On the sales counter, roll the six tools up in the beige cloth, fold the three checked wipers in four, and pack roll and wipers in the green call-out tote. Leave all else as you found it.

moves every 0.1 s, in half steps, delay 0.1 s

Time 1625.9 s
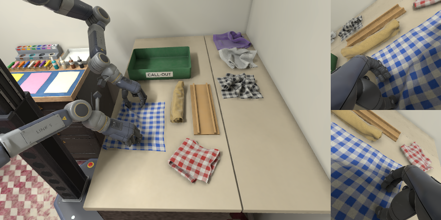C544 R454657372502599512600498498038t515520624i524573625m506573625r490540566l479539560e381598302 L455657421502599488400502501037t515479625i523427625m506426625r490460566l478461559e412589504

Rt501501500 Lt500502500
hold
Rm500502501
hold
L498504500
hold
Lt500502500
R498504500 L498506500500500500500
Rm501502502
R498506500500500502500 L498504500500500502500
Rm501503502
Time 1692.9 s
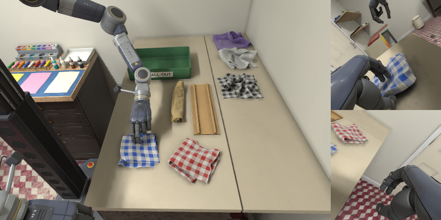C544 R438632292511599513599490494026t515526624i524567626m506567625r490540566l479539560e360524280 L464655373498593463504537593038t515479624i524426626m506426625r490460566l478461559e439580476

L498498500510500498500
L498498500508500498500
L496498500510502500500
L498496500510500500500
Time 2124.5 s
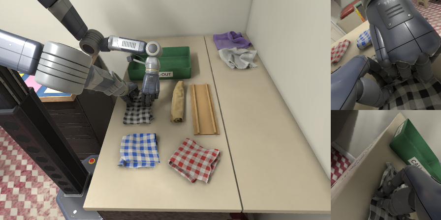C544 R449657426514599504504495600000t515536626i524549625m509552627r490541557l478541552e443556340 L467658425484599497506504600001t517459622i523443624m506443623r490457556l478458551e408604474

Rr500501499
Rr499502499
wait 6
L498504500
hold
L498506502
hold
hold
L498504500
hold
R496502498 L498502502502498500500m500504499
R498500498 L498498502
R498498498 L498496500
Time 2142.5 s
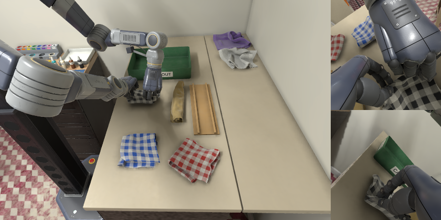C544 R452646423516595527501473596000t514536626i524548625m509552627r489543556l478542551e437556324 L471646423483595525509476597000t518459623i524444625m506445623r490457556l478458551e419598472

R495508484504500500500 L497508484504502500500
R497508484504500500500 L499506486
R497508486504500500500 L499506486502500500500
R497508486504498498500 L497508486504500500500
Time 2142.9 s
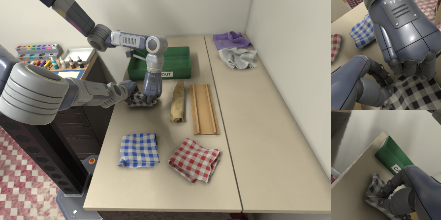C544 R451647420516594529500471596000t514536626i524548625m509552627r489543556l478542551e435557322 L471647419483595528510473596000t518459623i524444625m506445623r490457556l478458551e420598470

R497508486504498498500 L497508486
R497508486 L499506484504500500500
R497508486502500500500 L499506486
R495508486504500500500 L497508486504502498500
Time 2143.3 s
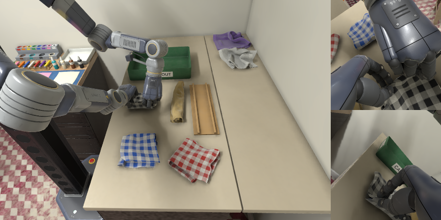C544 R451649417517593532499468595000t514536626i524548625m509552627r489543556l478542551e433559320 L471649416483594531510471595000t518459623i524444625m506445623r490457556l478458551e422597468

R495508486504500500500 L497508486
R497506486504500500500 L499506486502500500500
R497506486 L499504486502500500500
R497506486502500500500 L498504488502500500500
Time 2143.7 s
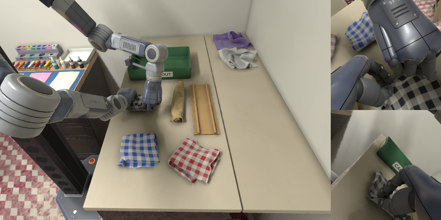C544 R451651414517592535499465594000t514536626i524548625m509552627r489543556l478542551e431560318 L470651413483593533511468594000t518459623i524444625m506445623r490457556l478458551e423596465

R496506488 L498504488502500500500
R496504490502500500500 L498504488
R496504490 L496504490502500498500
R496504490 L496502490
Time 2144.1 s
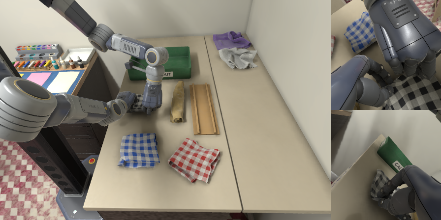C544 R451653411517592536499463593000t514536626i524548625m509552627r489543556l478542551e430560316 L470653410483592535511467594000t518459623i524444625m506445623r490457556l478458551e425595463

R496504490502498500500 L498502490
R496504488 L498504490502500500500
R496504488m496488494 L498504488
R496504490 L498502488
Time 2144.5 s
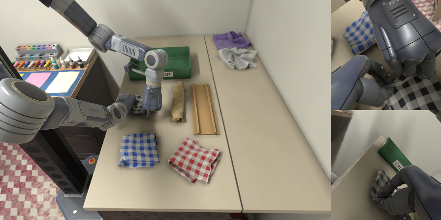C544 R451654408516591537499462593000t514536626i524548625m509552627r489543556l478542551e429560315 L470654407483592536511465593000t518459623i524444625m506445623r490457556l478458551e425594461

R498504492502500500500 L498502492500502500500
R498502492 L496502494
R496502494 L496502496
L498500498
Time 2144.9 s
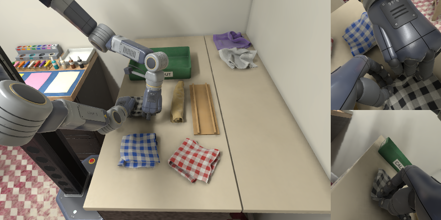C544 R451655406516591539498461592000t513536625i524548625m505551627r489543556l478542551e428561314 L470655405484592537512465593000t518459623i524444625m506445623r490457556l478458551e426593459

hold
hold
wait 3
Re490510494 L498498502502500500500
Re477520485
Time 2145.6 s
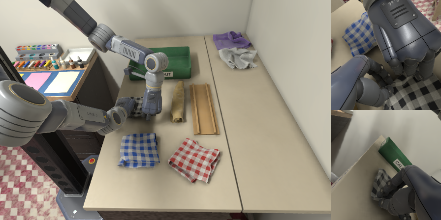C544 R451655405516591538498461592000t513536625i524548625m505551627r489543556l478542551e428561314 L470655404484592537512465593000t518459623i524444625m506445623r490457556l478458551e426593459

Re471526485
Re470528487
Re470528489
Re470528491
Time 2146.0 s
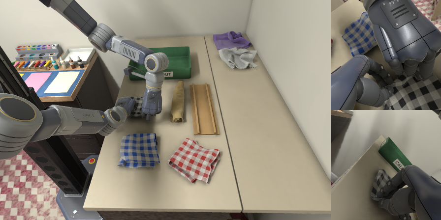C544 R451655405516591538498461592000t513536625i524548625m505551627r489543556l478542551e422566311 L470655404484591538512464593000t518459623i524444625m506445623r490457556l478458551e427593459

Re470528493
Re468528493
Re468530495
Re466532499
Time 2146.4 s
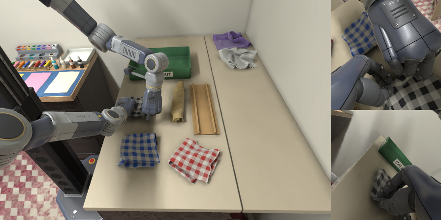C544 R451655405516591538499461592000t513536625i524548625m505551627r489543556l478542551e414572308 L470655405484591538512464593000t518459623i524444625m506445623r490457556l478458551e427593459

Re464532501
Re462534503
Re460538506
Re458540510
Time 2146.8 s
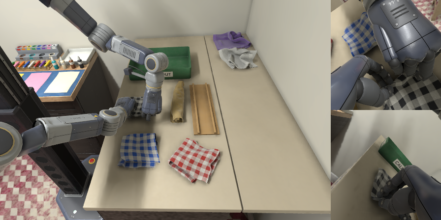C544 R451655405516591538499461592000t513536625i524548625m505551627r489543556l478542551e406580308 L470655404484591538512464593000t518459623i524444625m506445623r490457556l478458551e427593459

Re453542516
Re451544522
Re451544530
Re451546536
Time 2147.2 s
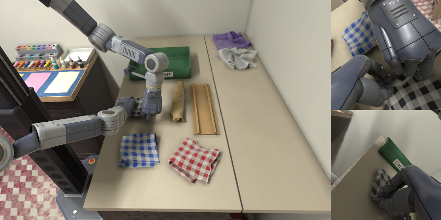C544 R451655405516591539499461592000t513536625i524548625m505551627r489543556l478542551e395589311 L470655404484591538512464593000t518459623i524444625m506445623r490457556l478458551e427593459

Re450546544
Re450546552
R498498502e454544560
Re457540568
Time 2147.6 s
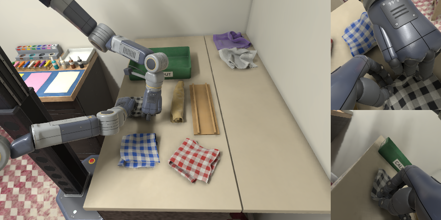C544 R451655405516591539499461592000t513536625i524548625m505551627r489543556l478542551e384600321 L470655404484591538512464593000t518459623i524444625m506445623r490457556l478458551e427593459

Re463534575
Re474524561
R496496502 L498496502498500500500
R496492504498500500500 L498492504
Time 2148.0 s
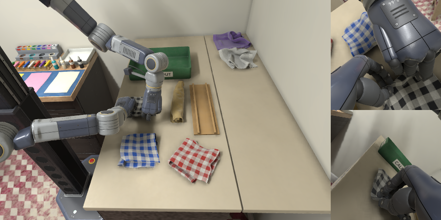C544 R451655405516591539499461592000t513536625i524548625m505551627r489543556l478542551e375607336 L470655405484591538512464593000t518459623i524444625m506445623r490457556l478458551e427593459

R496488504496500500500 L498486504496498498500
R496482506494500500500 L496482506496498498500
R496478508494502500500 L496480510496498500500
R496478510494502502500 L498478510494498500500
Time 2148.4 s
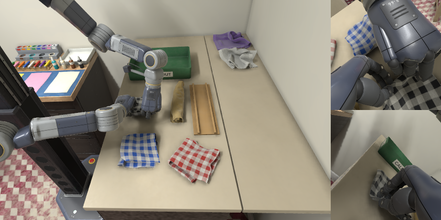C544 R451652406516592536499464593000t513536625i524548625m505551627r489543556l478542551e375607336 L470652405484592535511466594000t518459623i524444625m506445623r490457556l478458551e425594461

R496478510494500502500 L498478510494500500500
R496476510494500500500 L496478508494500500500
R498478508494502500500 L498478508494498500500
R498478508496502502500 L498476508494498500500
